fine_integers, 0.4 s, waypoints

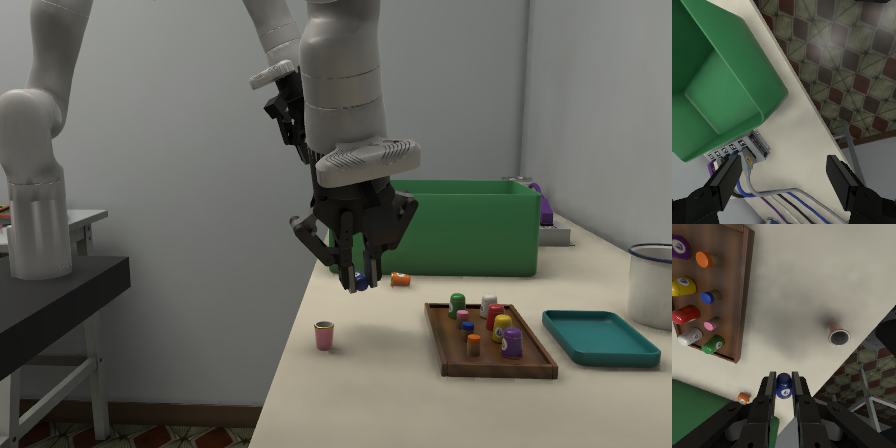R 644 -83 72, 8 36 -93, -94 -29 -19, 17. L 576 354 167, 38 1 -93, -78 54 -31, 85. Camera 654 -690 232, -6 98 -19, 100 6 0
64388,-8264,7155,-22714,16134,2133,1669,57645,35404,16660,-13380,24457,-2461,8539

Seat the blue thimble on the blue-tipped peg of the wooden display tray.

66876,-9310,7345,-24482,12629,-3725,1133,57646,35391,16664,-13377,24453,-2462,8540
